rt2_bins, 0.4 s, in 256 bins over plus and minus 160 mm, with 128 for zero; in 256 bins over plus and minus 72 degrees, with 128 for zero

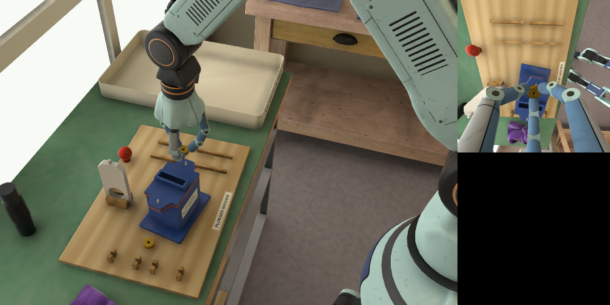R 473 69 153, 1 -1 -100, -100 10 -1, 17, tips 0 -16 146, 14 8 146, -15 9 146. Base. Camera 4 525 814, 42 -55 -72, -79 -62 1

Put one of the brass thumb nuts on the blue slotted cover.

0 122 129 118 128 128 132 251 128 128 128 128 128 128 128 128 128 128 128 128
